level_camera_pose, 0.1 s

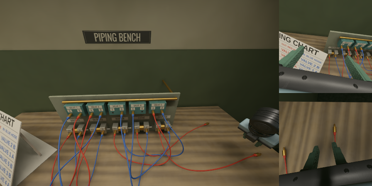R 562 436 289, 45 87 20, 37 2 -93, 34. L -516 153 190, 9 55 83, 99 0 -11, 110. Base. Camera 1404, 0 49 87, 100 0 0
R640609322545587520537502407034 L371538298509555583599500489110 B500500500

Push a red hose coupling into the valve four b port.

R653614320548587513523502403034
